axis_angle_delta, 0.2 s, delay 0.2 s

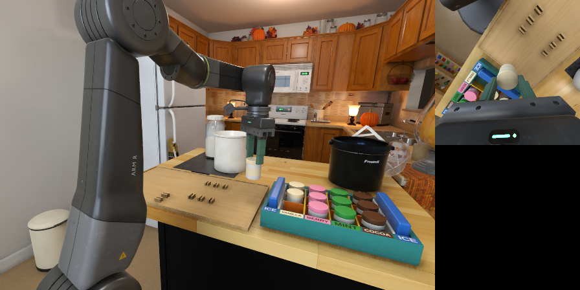R 507 100 165, -1 1 -100, 24 97 1, 46. Base. Camera 66 -331 337, 56 80 -22, 82 -57 2

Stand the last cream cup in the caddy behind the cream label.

position: 2.6 -9.4 -0.6; rotation: -0.97 -0.23 -0.05 0.3; gripper: 4.3
base: 0.0 0.0 0.0
